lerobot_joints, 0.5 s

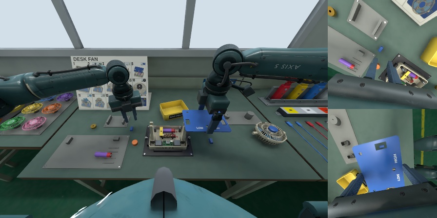R joints 111 44 -102 115 -75 87 -20, 395 -155 150, 0 0 -100, -100 1 0, 107. L joints 93 39 -91 105 92 -91 87, 443 145 98, 0 1 -100, 35 -94 -1, 27. Torso joints 294. Base. Head 0 42. Camera 113 0 448, 74 0 -67, 0 -100 0
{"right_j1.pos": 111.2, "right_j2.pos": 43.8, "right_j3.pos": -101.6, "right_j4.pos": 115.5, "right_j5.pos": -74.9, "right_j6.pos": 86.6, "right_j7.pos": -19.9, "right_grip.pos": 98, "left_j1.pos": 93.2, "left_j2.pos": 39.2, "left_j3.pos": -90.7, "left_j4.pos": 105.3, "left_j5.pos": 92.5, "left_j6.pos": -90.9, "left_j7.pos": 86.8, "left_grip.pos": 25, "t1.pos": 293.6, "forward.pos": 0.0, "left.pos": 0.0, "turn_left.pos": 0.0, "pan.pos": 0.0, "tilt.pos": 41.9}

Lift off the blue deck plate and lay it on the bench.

{"right_j1.pos": 109.9, "right_j2.pos": 64.6, "right_j3.pos": -106.9, "right_j4.pos": 118.1, "right_j5.pos": -82.0, "right_j6.pos": 87.9, "right_j7.pos": -37.6, "right_grip.pos": 87, "left_j1.pos": 92.7, "left_j2.pos": 19.6, "left_j3.pos": -89.8, "left_j4.pos": 98.1, "left_j5.pos": 92.7, "left_j6.pos": -90.5, "left_j7.pos": 84.0, "left_grip.pos": 25, "t1.pos": 292.1, "forward.pos": -0.1, "left.pos": 0.1, "turn_left.pos": 0.0, "pan.pos": -0.1, "tilt.pos": 41.8}
